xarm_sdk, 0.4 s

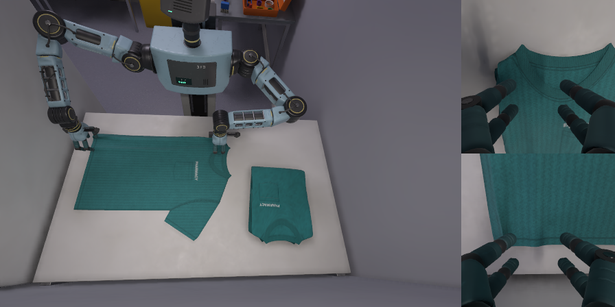R 322 -484 78, 0 0 -100, 100 0 0, 53, tips 18 -34 131, 19 35 131, -19 34 131, -19 -34 131. L 324 120 79, 0 0 -100, 100 0 0, 52, tips 18 34 131, 19 -35 131, -19 -34 131, -19 35 131. Base. Camera 832 81 1056, -43 9 -90, 2 100 9
right.set_servo_cartesian([322.1, -484.0, 78.2, 179.9, 0.0, 89.9])
right.set_gripper_position(400)
right.move_thumb(18.3, -34.2, 131.0)
right.move_index(18.6, 34.6, 131.0)
right.move_middle(-18.6, 34.3, 130.8)
right.move_ring(-18.6, -34.1, 131.1)
left.set_servo_cartesian([324.2, 120.3, 78.7, -179.8, -0.2, 89.8])
left.set_gripper_position(399)
left.move_thumb(18.5, 34.2, 130.8)
left.move_index(18.6, -34.5, 131.0)
left.move_middle(-18.6, -34.3, 130.9)
left.move_ring(-18.6, 34.6, 130.9)
base.move(0.0, 0.0, 0.0)

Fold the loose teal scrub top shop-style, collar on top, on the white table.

right.set_servo_cartesian([395.5, -483.7, 79.8, 180.0, -0.1, 90.0])
right.set_gripper_position(402)
right.move_thumb(18.8, -34.1, 131.0)
right.move_index(18.6, 34.6, 130.9)
right.move_middle(-18.6, 34.7, 130.8)
right.move_ring(-18.6, -34.5, 131.0)
left.set_servo_cartesian([396.9, 120.2, 79.5, -180.0, -0.2, 89.8])
left.set_gripper_position(395)
left.move_thumb(18.5, 34.5, 131.0)
left.move_index(18.6, -34.8, 131.2)
left.move_middle(-18.6, -34.2, 131.0)
left.move_ring(-18.6, 34.9, 130.9)
base.move(0.0, -0.1, 0.0)
